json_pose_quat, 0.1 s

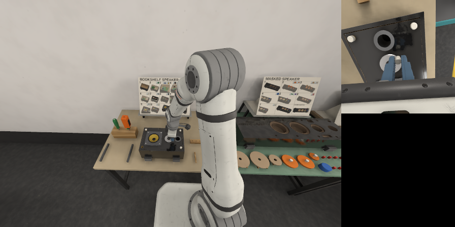R 430 155 173, 1 0 -100, -99 10 -1, 12. Base. Head 2 44. Camera 5 153 816, 72 3 -70, 4 -100 0
{"arm": {"position": [0.430, 0.155, 0.173], "rotation": [0.002, -0.670, 0.742, -0.003], "gripper": 0.012}, "base": [0.000, 0.000, 0.000], "head": [0.035, 0.773]}

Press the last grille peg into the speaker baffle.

{"arm": {"position": [0.418, 0.212, 0.180], "rotation": [0.003, -0.702, 0.712, -0.003], "gripper": 0.000}, "base": [0.000, 0.000, -0.001]}
